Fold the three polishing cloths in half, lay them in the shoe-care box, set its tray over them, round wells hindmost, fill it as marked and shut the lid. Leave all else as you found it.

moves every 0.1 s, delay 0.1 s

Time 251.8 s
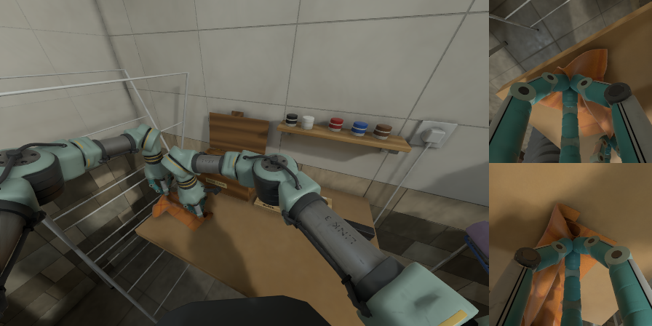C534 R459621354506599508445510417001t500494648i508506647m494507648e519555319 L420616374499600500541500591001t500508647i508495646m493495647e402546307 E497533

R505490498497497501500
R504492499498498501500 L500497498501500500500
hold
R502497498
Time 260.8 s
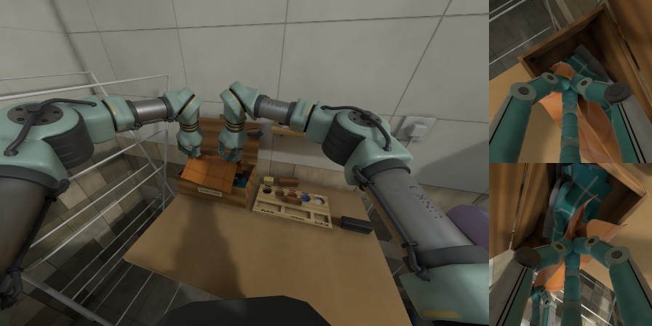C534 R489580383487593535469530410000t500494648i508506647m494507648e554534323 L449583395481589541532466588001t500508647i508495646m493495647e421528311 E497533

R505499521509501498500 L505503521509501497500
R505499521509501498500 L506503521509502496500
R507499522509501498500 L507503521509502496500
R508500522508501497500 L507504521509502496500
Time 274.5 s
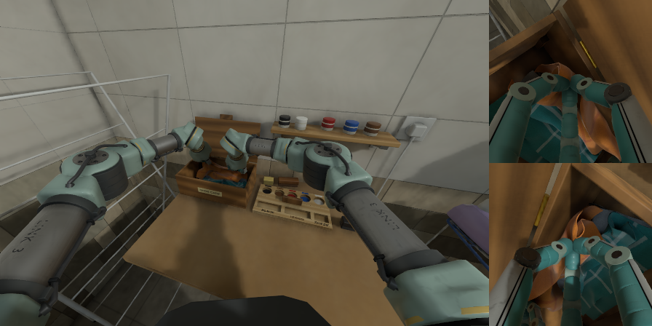C534 R494609404502583556472554421000t500494648i508506647m494507648e547552326 L454606416500580560529443577000t500507647i508495646m493495647e425552317 E497533

R499503493497500500500 L498505490495500501500
R500502494 L499503492496500501500
L499501494
hold
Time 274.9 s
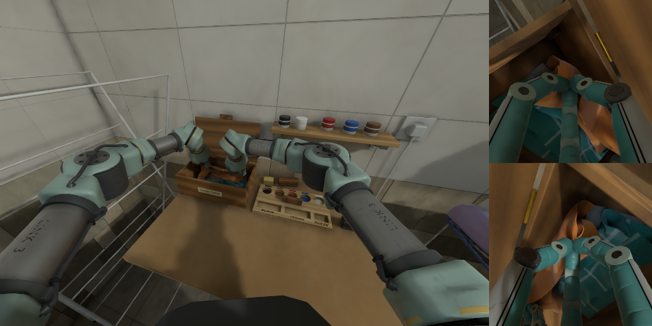C534 R494610402502585553472552419000t500494648i508506647m494507648e547552326 L453608414499584555529448580000t500507647i508495646m493495647e425552317 E497533

hold
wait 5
R502498498
hold
hold
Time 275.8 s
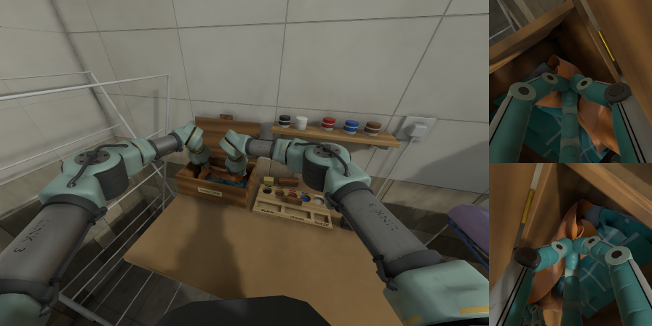C534 R494610402502585553472551419000t500494648i508506647m494507648e547553326 L453608414499584554529449581000t500507647i508495646m493495647e425552317 E497533

hold
R500495499 L501496499
R500490499 L501492499501500500500
R500483500501500501500 L502488500502500500500
R501477500502500501500 L502484500503500500500
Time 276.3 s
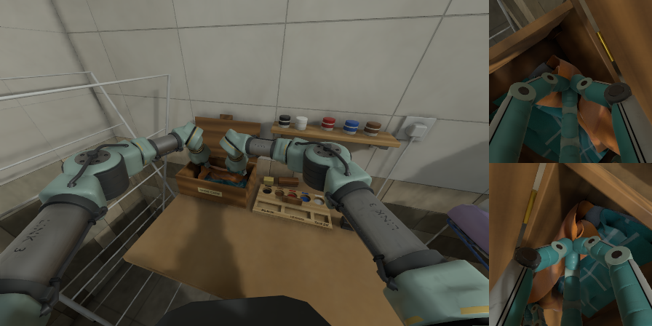C534 R494609402502585553472551419000t500494648i508506647m494507648e547551325 L454607414499584555529448580000t500507647i508495646m493495647e425551317 E497533

R502472502503500501500 L503480502504500500500
R502469503503500501500 L503477503505500500500
R502467504504500501500 L503476504505500500500
R503467505504500502500 L503475505506500500500
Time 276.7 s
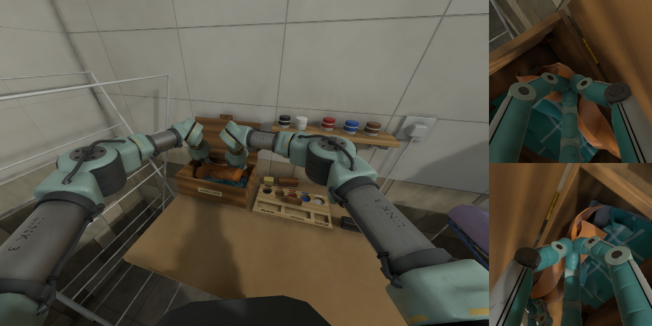C534 R494600404501583556471554421000t500494648i508506647m494507648e548546325 L454601415499581558529444578000t500507647i508495646m493495647e425548316 E497533

R503468506505500501500 L503474506507500500500
R504468508506500501500 L504475507507500500500
R504471509507500501500 L504477507507500499500
R504474509506500501500 L504479507507500499500
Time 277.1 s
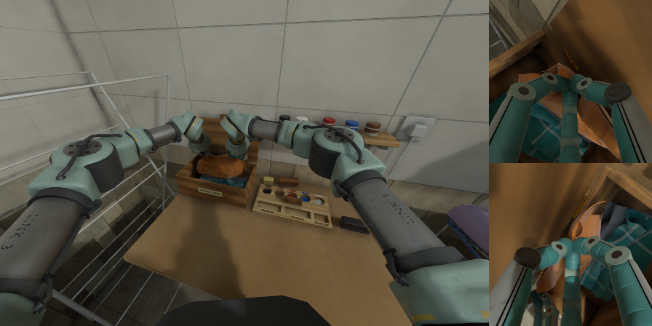C534 R495590406500580560471557423000t500494648i508506647m494507648e549542325 L455594418499577564529439574000t500507647i508495646m493495647e425546316 E497533

R504480507505500501500 L503483505506500499500
R503484505 L502487504504500500500
R502490502502500500500 L501492501
hold
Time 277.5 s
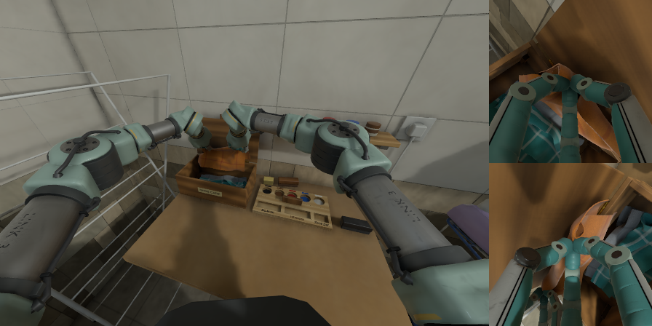C534 R496582410499576565470562427000t500494648i508506647m494507648e549539324 L456587421500572569529434569000t500507647i507495646m493495647e426544316 E497533

L501497498501500500500
L501498498
hold
L500499498
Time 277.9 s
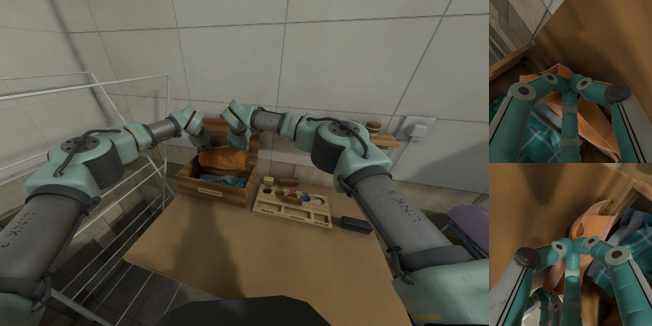C534 R496582410499576565470562427000t500494648i508506647m494507648e549539324 L456587421500572570529433569000t500507647i507495646m493495647e425544316 E497533

hold
hold
hold
hold
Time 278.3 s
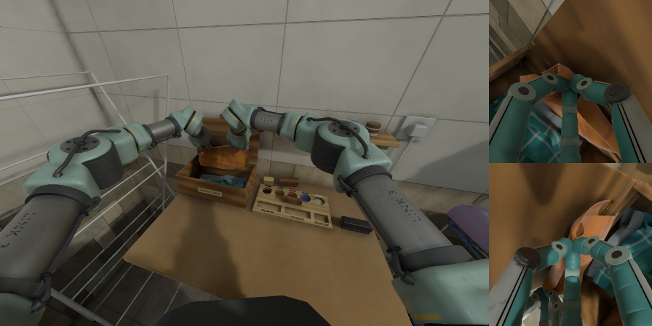C534 R496582410499576565470562427000t500494648i508506647m494507648e549539324 L456587421500572570529433569000t500507647i507495646m493495647e425544316 E497533

hold
hold
R501500498 L500500498
R501502498 L500502498
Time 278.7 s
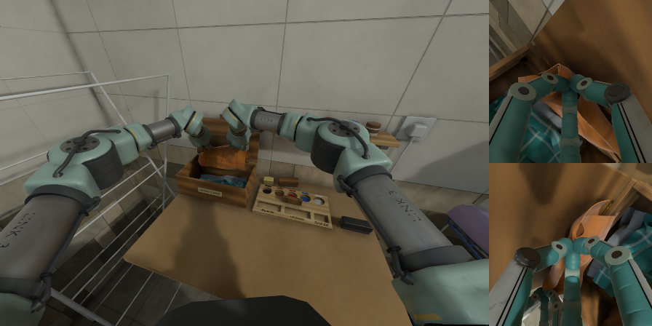C534 R496582410499576565470562427000t500494648i508506647m494507648e549539324 L456587421500572570529433569000t500507647i507495646m493495647e425544316 E497533

R501506498 L500506498499500500500
R501508497500499500500 L501509498
R501510496 L501512499499501499500
R501511496499499500500 L501513499499501499500
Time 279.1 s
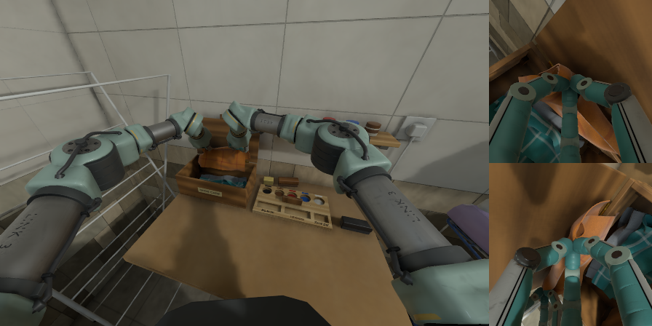C534 R496584410499576565470562427000t500494648i508506647m494507648e550540324 L456590421500573569529434570000t500507647i507495646m493495647e426546316 E497533

R500513495 L500514498
R499513495498500500500 L500515497499500500500
R499513494498500500500 L500516496498500500500
R499512494497500500500 L500515496
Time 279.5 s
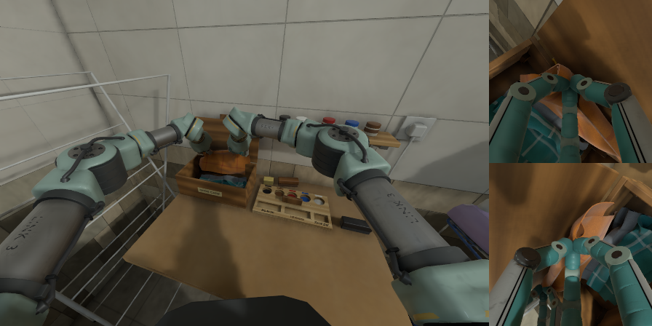C534 R496589408498577564471561426000t500494648i508506647m494507648e551543325 L456595421501573568529435570000t500507647i507495646m493495647e426549317 E497533

R499513493497500500500 L500514495498500500500
R499513492497500500500 L500513494498500500500
R498514491496500499500 L499511493497500500500
R499513492496500499500 L499510491496500500500
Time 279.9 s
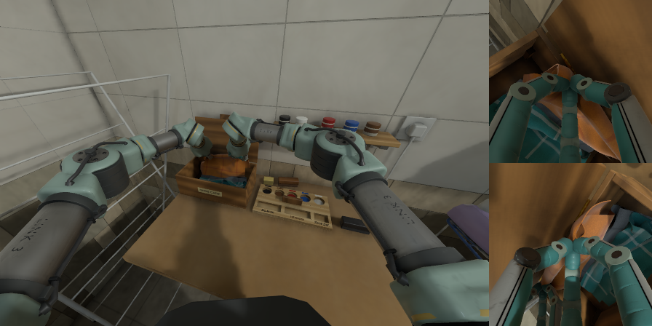C534 R495594406498579561471558424000t500494648i508506647m494507648e550545325 L456601420501575566529437572000t500507647i507495646m493495647e425551317 E497533

R499513493496500499500 L498509490495500500500
R500514495 L497510490495500500500
R500513496498500499500 L497509490495500501500
R500512497 L497507490495499501500
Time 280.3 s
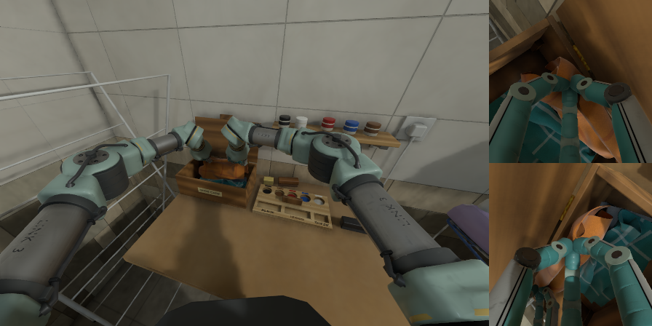C534 R494599405499582557472555421000t500494648i508506647m494507648e549547325 L455605418501579561529441575000t500507647i507495646m493495647e425552317 E497533

R500509497499500499500 L498505491495499501500
R501506498 L499503492
R501503498
L500499496
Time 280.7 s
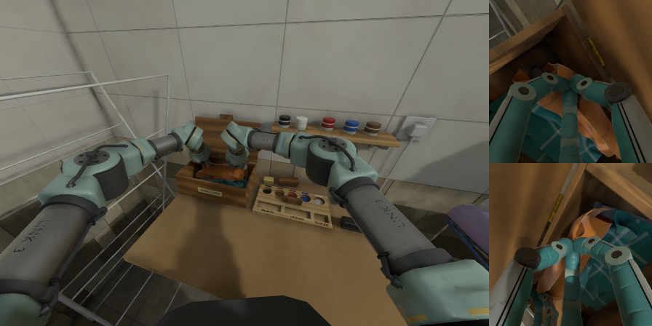C534 R494603404500583556472554421000t500494648i508506647m494507648e548549325 L454607415500582557529445579000t500507647i507495646m493495647e425552317 E497533

hold
hold
hold
hold
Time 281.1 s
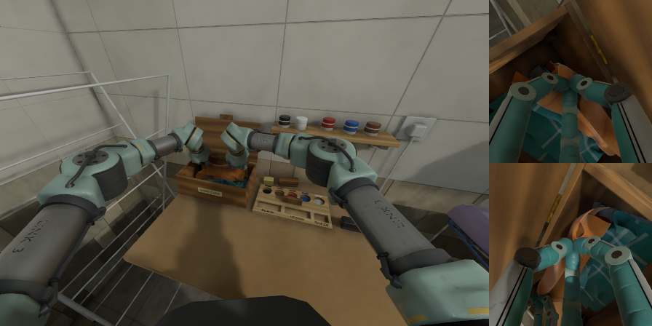C534 R494603404500583556472554421000t500494648i508506647m494507648e548549326 L454607415500582557529445579000t500507647i507495646m493495647e424552317 E497533

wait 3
R501500498500501500500 L500500497499500500500
R500502498 L500501495498500501500
R500506498 L499503492496500501500
R500508498499501500500 L499504490495500501500
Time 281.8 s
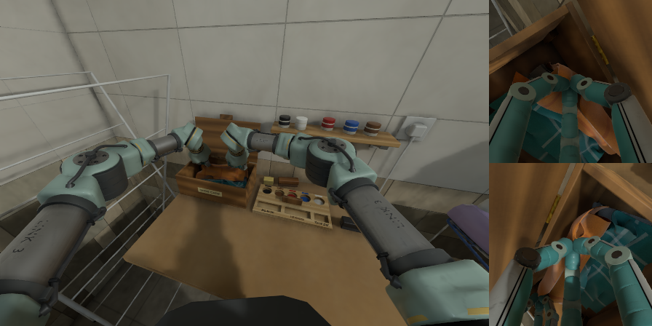C534 R494604404501583556471554421000t500494648i508506647m494507648e548550326 L453608414499583556529447580000t500507647i507495646m493495647e425552317 E497533

R500510497 L498505488493500501500
R499511495498501499500 L498506487493500502500
R499512493497500499500 L497506487493500502500
R499511491495500500500 L497506487493500502500
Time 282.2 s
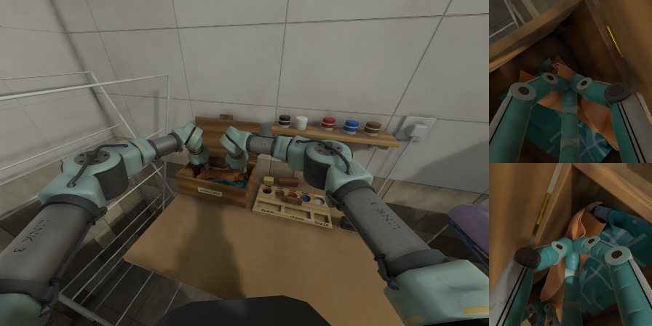C534 R494608403502584555471553420000t500494648i508506647m494507648e547552326 L453610411498587549530453583000t500508647i507495646m493495647e425552317 E497533

R499510489495500500500 L497506486493499502500
R498510488494500500500 L497506486493499502500
R497510487494500500500 L497506487493499502500
R497510487494500501500 L497506487493500502500
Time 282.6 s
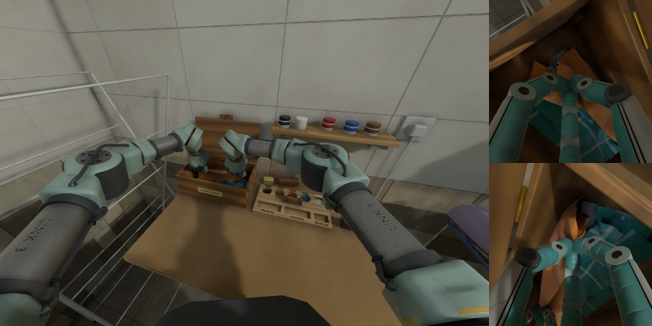C534 R493613400502587549471548417000t500494648i508506647m494507648e546553326 L451613407496591542530461587000t500508647i508495646m493495647e426552317 E497533

R497509487494500501500 L498506488493500502500
R497509487494500501500 L498506488493500502500
R497508488494500501500 L498505488493499502500
R497508487495500502500 L497505488494499502500
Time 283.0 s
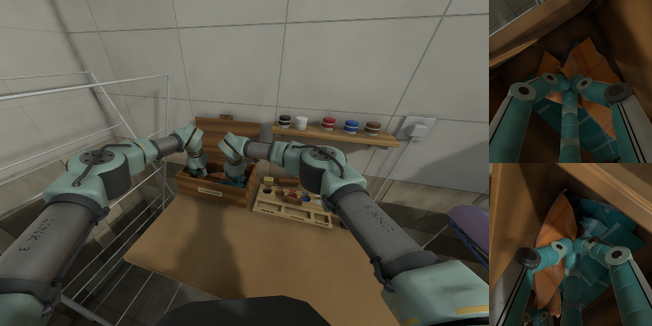C534 R492616396501590543471541414000t500494648i508506647m494507648e545555326 L450616403493594534531469590000t500508647i508495646m493495647e427552317 E497533

R498507488495500502500 L498505489494499502500
R498507489495499501500 L498504491495499501500
R499505491496499501500 L499503493496500501500
R499503493 L499502494497500501500
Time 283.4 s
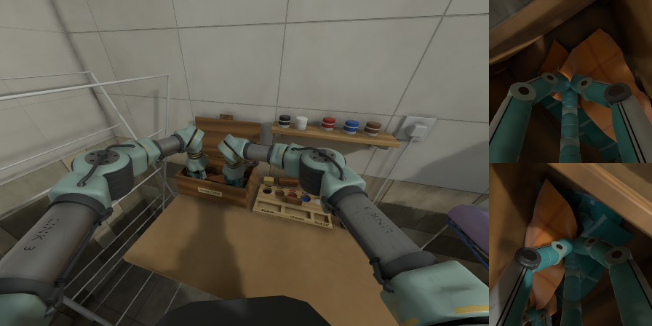C534 R490619393499593537471535411000t500494648i508506647m494507648e545556326 L449618400491596528530476592000t500508647i508495646m493495647e429552318 E497533

R500501495499500500500
hold
hold
hold
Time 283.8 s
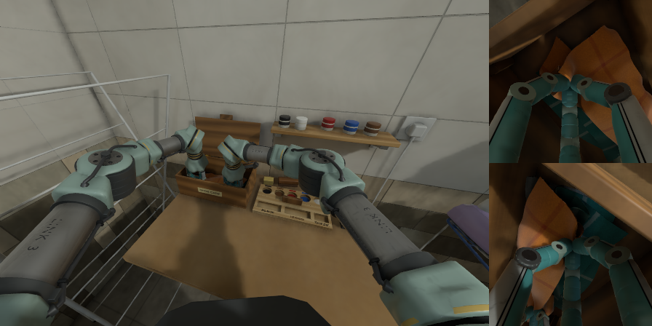C534 R490620391499593536471534411000t500494648i508506647m494507648e545557326 L449619399491596526530478593000t500508647i508495646m493495647e429553318 E497533

hold
R501498498499500501500 L500497497
R500498497 L500496495500500501500
R500497496498500500500 L500493494499499501500
R500497494497500500500 L500492493498499502500
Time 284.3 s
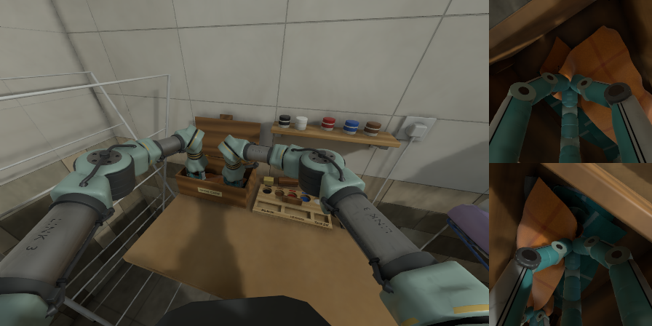C534 R490620391498594534470532410000t500494648i508506647m494507648e545557326 L449618398490596525530479593000t500508647i508495646m493495647e429552318 E497533

R499497494496500500500 L500490492498499502500
R499497493496500500500 L500489491498499503500
R499497492496499500500 L499488490497499503500
R499496492495500500500 L499487490496500502500
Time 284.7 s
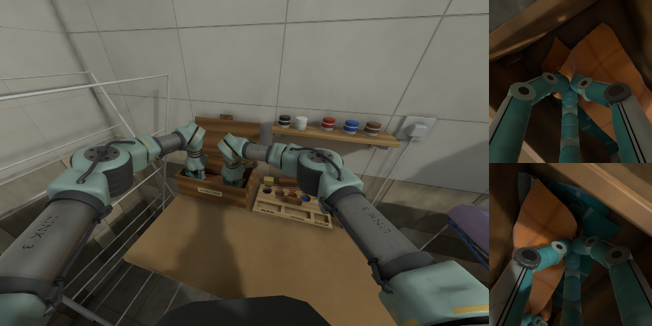C534 R489620389499595531471529409000t500494648i508506647m494507648e544556325 L448615397487597523530481594000t500508647i508495646m493495647e429550317 E497533

R499496492494500501500 L499487490496500502500
R499496493494500501500 L500488491496500502500
R500497494 L500492493497499502500
R500498496497500500500
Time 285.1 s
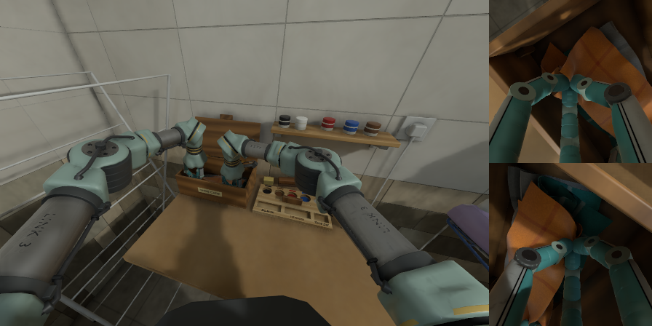C534 R489619387498597524471522407000t500494648i508506647m494506648e543555325 L448611394485597518530487595000t500508647i508495646m493495647e430546317 E497533

L500501498
R501499498 L501505500501500501500
R501500498500500499500 L501509502
L502510503502500501500
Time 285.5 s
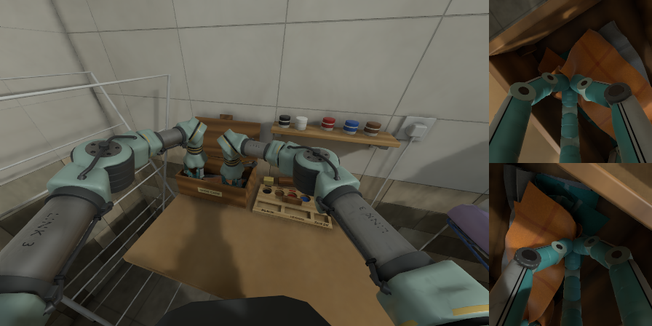C534 R489619387498597522471521407000t500494648i508506647m494506648e542555325 L448613394484597518529487595000t500508647i508495646m493495647e431547318 E497533

R501500498 L502510503501500501500
R501500498 L501508502501500501500
L501504500
hold
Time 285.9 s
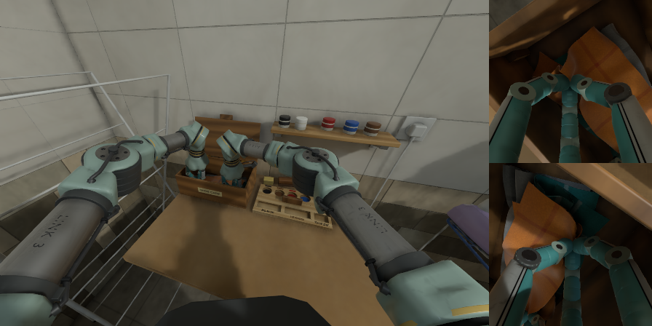C534 R489620387499597522471521407000t500494648i508506647m494506648e541555325 L448616396483597519530487595000t500508647i508495646m493495647e433550318 E497533

hold
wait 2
R501495499501500500500 L500495499501500500500
R502490500502500500500 L501491500503500499500
R503483501504500500500 L501485503504501499500
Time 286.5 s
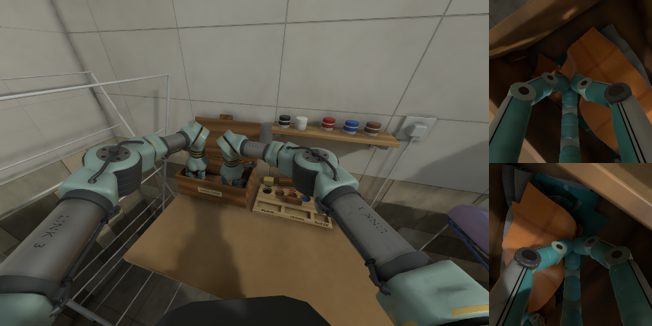C534 R489619387499597523471521407000t500494648i508506647m494506648e542555325 L448616396483597520530486594000t500508647i508495646m493495647e433549318 E497533

R503478502505500500500 L502481504506501498500
R503472504507500501500 L503477506507501497500
R504470506508500501500 L504475508508501497500
R504468508509500501500 L504474510509501497500
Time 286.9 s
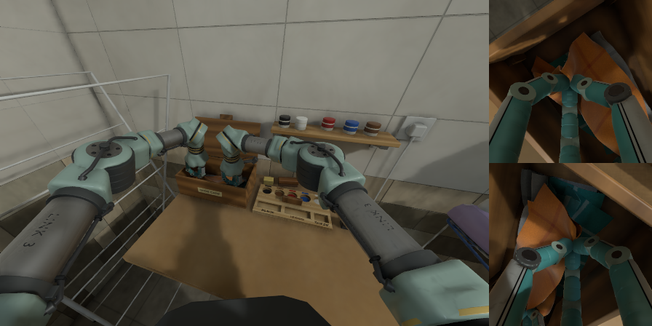C534 R489613388498596528471526408000t500494648i508506647m494506648e544551325 L449611398485595526530480593000t500508647i508495646m493495647e430547317 E497533

R504468509509500500500 L504474511510501497500
R505469510509500500500 L505474512511502497500
R505469511509500501500 L505474513512502497500
R506470512510500501500 L505474514513502497500
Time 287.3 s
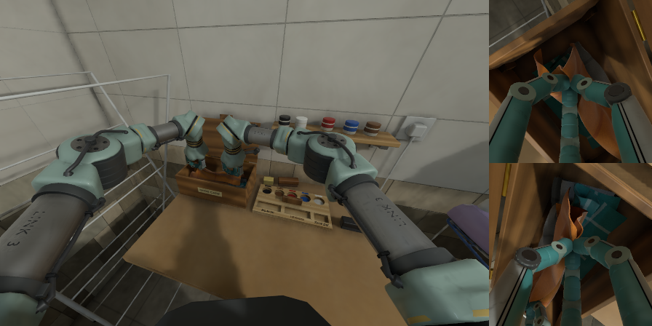C534 R490602392498592538471536411000t500494648i508506647m494507648e547545325 L450602403489592536530468590000t500508647i508495646m494495647e428543316 E497533

R506470514510499501500e505494499 L506476515513501497500
R506471515510499501500 L506478516513501497500
R507472517510500501500 L507480517513501497500
R507474518511501501500 L506482518513501497500
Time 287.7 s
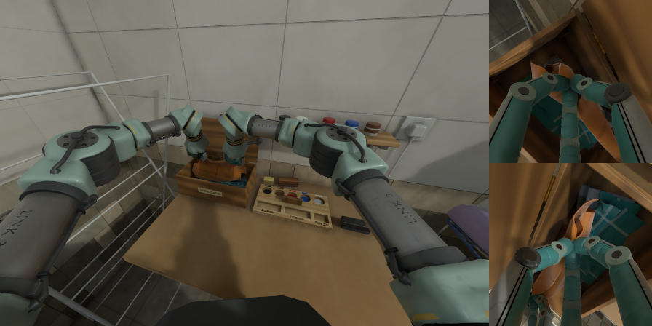C534 R492592397497587548471545416000t500494648i508506647m494507648e550542325 L452594409493586550531454583000t500508647i507495646m494495647e425541316 E497533

R507476519512501500500 L506485518513501496500
R507479518511501499500 L506488517513502496500
R506482518510500498500 L506491516511502497500
R505486514508500498500 L505494512509501498500
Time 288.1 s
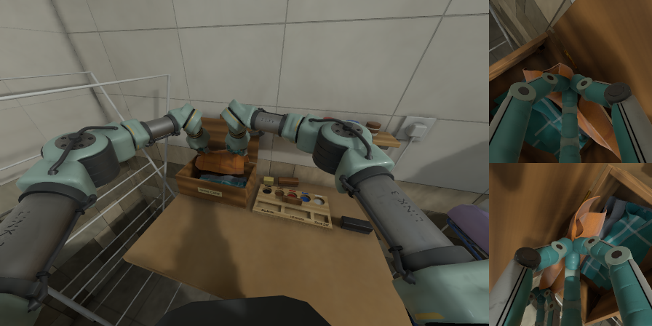C534 R495583405497580560470557424000t500494648i508506647m494507648e550539324 L455588417498577564530439574000t500507647i507495646m494495647e424543316 E497533

R504490510506500499500 L504495509507501498500
R504494505
L501498501
R501498499501500500500
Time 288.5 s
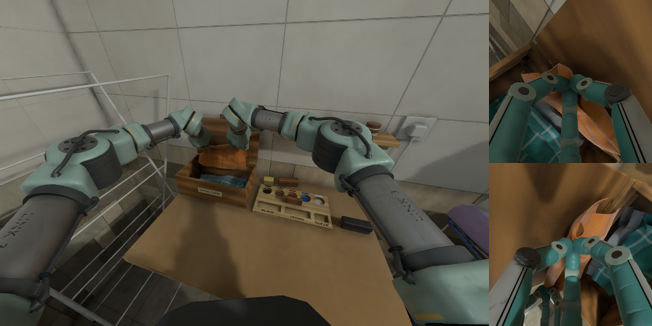C534 R496580409498576565471562427000t500494648i508506647m494507648e550539324 L456587421500572569529433569000t500507647i507495646m494495647e424544316 E497533

hold
hold
hold
hold
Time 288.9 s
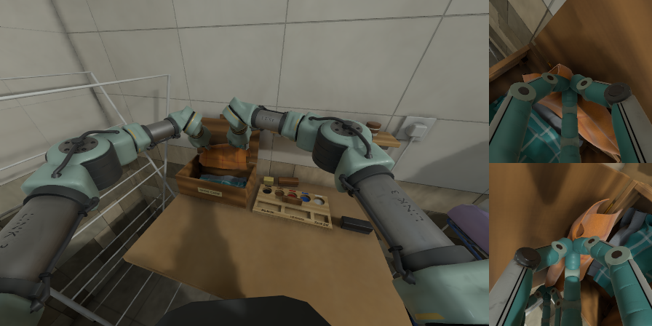C534 R496580410498575566471563428000t500494648i508506647m494507648e550539324 L456587421500572570529433569000t500507647i507495646m494495647e425544316 E497533

hold
hold
hold
hold
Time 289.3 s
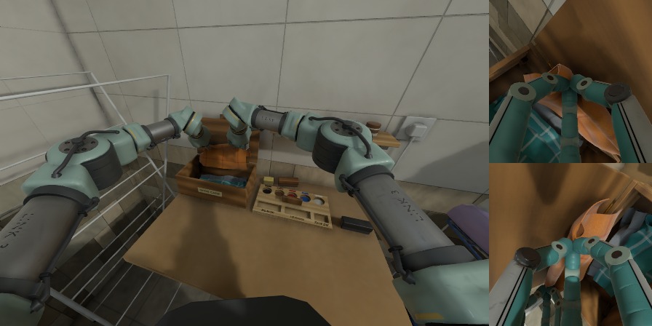C534 R496580410498575566471563428000t500494648i508506647m494507648e550539324 L456587421500572570529433569000t500507647i507495646m494495647e425544316 E497533

R501500499 L501500498
R501501499 L501502499
R500504498 L502506499
R500506498499500500500 L502508499
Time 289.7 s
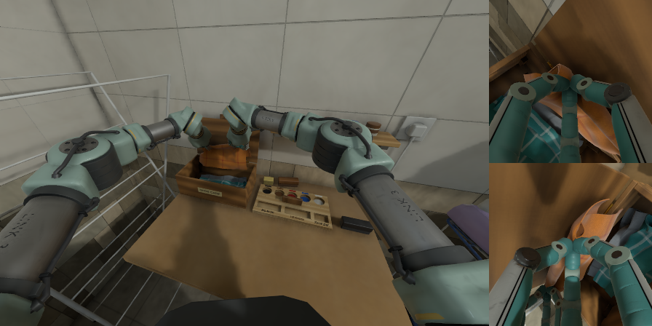C534 R496581410498575566471563428000t500494648i508506647m494507648e550539324 L456588421500572570529433569000t500507647i507495646m494495647e425545316 E497533

R500508497 L502510499
R501509497 L502511499500499500500
R500510497499500500500 L501512499
R501511497 L501513499500500499500
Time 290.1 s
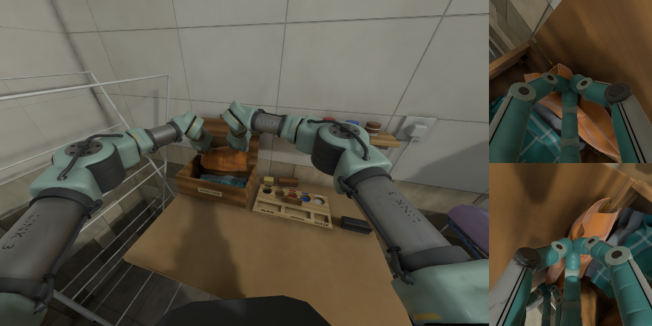C534 R496584409498576565471562427000t500494648i508506647m494507648e550541324 L456592422500572570529433569000t500507647i507495646m494495647e426547316 E497533

R500512496498501500500 L501512498
R500513495 L500512497499500499500
R499512495498500500500 L500511496
R499512494498500500500 L500511495
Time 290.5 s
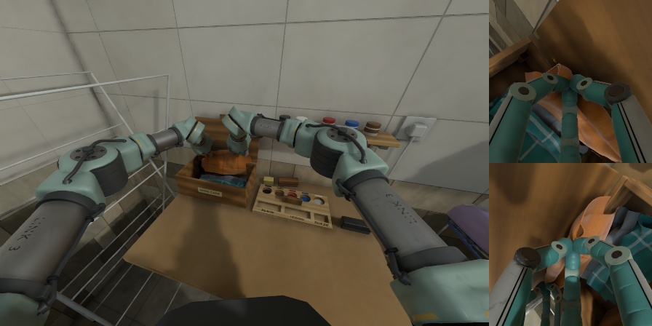C534 R495589408499577563471560426000t500494648i508506647m494507648e550543325 L456597422501572569528434569000t500507647i507495646m494495647e425550317 E497533

R500511493497500500500 L500509495498500501500
R499511492496500500500 L499508494
R498510491495500500500 L499507494497500500500
R498509490495500500500 L499507493496500500500
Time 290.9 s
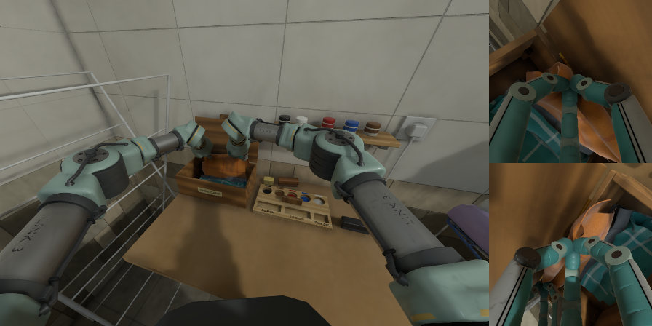C534 R495593407499580560471557423000t500494648i508506647m494507648e549545325 L456601421500574567528435571000t500507647i507495646m494495647e425551317 E497533

R498507489496500500500 L498505494496500500500
R498506489496500500500 L499504494497500500500
R499504491 L499502494497500500500
R499502492497500500500 L499501494
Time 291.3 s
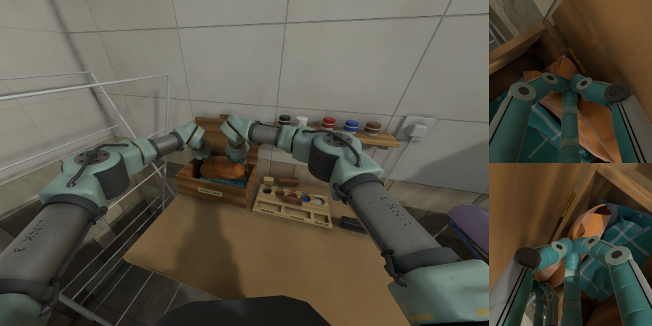C534 R494596404499583556471554421000t500494648i508506647m494507648e549545325 L455603419500576564528438573000t500507647i507495646m494495647e425552317 E497533

hold
L500499497
hold
hold
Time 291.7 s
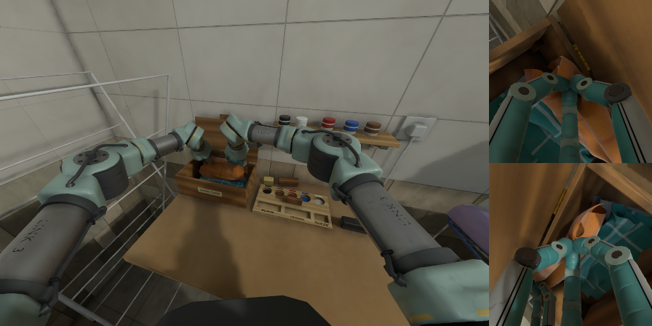C534 R494597402499584554471551419000t500494648i508506647m494507648e549546325 L455604418500578563528440575000t500507647i507495646m494495647e425552317 E497533

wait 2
R500500496 L501499497
R499502493499500500500 L500500496499500500500
R498504489497500501500 L500502495498500501500
R498505488496500501500 L499504493497500501500
R498507490496500501500 L500506492496500501500
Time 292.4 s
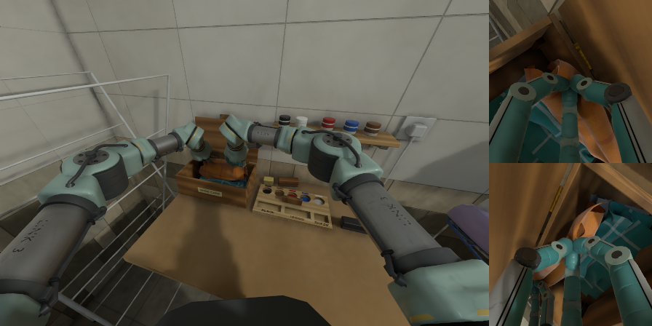C534 R493598400499585552471550418000t500494648i508506647m494507648e550546325 L455605418500579562528441575000t500507647i507495646m494495647e425552317 E497533

R499509494497500500500 L499507491495500501500
R501510500500500499500 L498507491495500501500
R503511506502500499500 L498507491495500501500
R504512510504500499500 L498508490495500501500
